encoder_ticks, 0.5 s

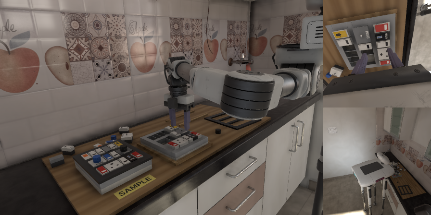R joints -83 93 82 126 83 95 57, 601 132 932, -1 0 -100, -98 18 1, 57. Torso joints 616. Base. Camera 223 789 1219, 55 -79 -27, -83 -55 -7
1103,3101,2976,3481,2988,3134,2699,57,616,0,0,2048

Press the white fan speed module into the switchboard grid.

1296,3117,3008,3149,3016,3133,2543,57,619,0,0,2048
